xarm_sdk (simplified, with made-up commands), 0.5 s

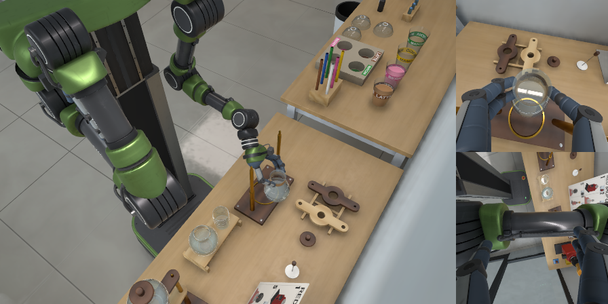R 243 -238 724, 0 0 -100, 100 0 0, 126, tips 0 -75 146, 12 74 147, -12 74 147. L 431 192 169, 68 18 -71, 26 -97 0, 45, tips 0 31 145, 12 -32 147, -12 -30 146. Base. Camera 854 -381 1286, -45 39 -80, 71 70 -6
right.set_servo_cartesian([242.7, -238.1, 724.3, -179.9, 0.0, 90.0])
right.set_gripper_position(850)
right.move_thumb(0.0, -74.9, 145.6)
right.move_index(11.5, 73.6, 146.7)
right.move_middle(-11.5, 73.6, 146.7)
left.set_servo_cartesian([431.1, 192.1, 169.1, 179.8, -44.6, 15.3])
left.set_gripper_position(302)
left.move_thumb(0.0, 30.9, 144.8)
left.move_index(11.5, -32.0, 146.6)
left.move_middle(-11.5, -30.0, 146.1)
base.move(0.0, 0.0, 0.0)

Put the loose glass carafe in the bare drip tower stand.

right.set_servo_cartesian([242.9, -238.0, 724.2, -179.9, 0.0, 90.0])
left.set_servo_cartesian([381.5, 181.7, 132.4, 179.8, -44.5, 12.5])
left.set_gripper_position(201)
left.move_thumb(0.0, 13.6, 140.5)
left.move_index(11.5, -16.1, 143.4)
left.move_middle(-11.5, -16.1, 143.1)
base.move(0.0, -0.1, 0.0)
